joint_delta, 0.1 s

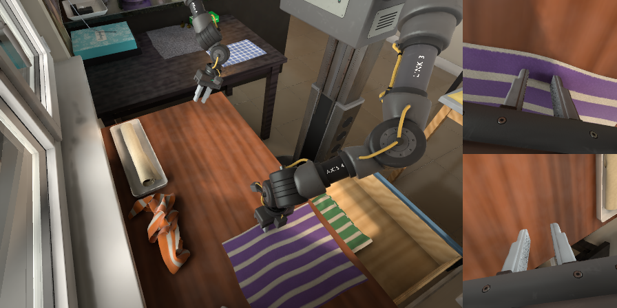R joints 71 39 -131 114 -18 -61 49, 444 -261 911, 53 0 -85, 85 -4 53, 30. L joints 45 35 -70 64 -64 -27 12, 493 345 819, 0 0 -100, -100 7 0, 32. Torso joints 940. Camera 783 602 1606, -32 -57 -76, -86 51 -1

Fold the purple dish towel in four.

L498500499496506501495500
